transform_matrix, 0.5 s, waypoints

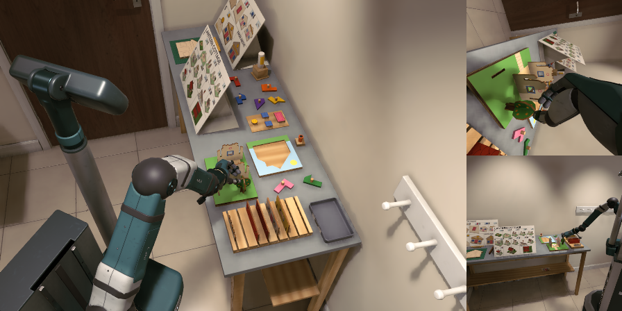R 97 634 904, 50 45 -74, -62 78 6, 17, tips 15 31 124, 21 63 125, 4 63 125. Base. Camera 450 -189 2072, -27 59 -76, 91 42 1
matrix: -0.602 -0.622 0.500 0.097 -0.430 0.780 0.454 0.634 -0.673 0.058 -0.738 0.904; gripper: 0.017; thumb: 0.015 0.031 0.124; index: 0.021 0.063 0.125; middle: 0.004 0.063 0.125
base: 0.000 0.000 0.000

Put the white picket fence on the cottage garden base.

matrix: -0.950 -0.222 0.219 0.090 -0.185 0.966 0.179 0.598 -0.252 0.129 -0.959 0.896; gripper: 0.016
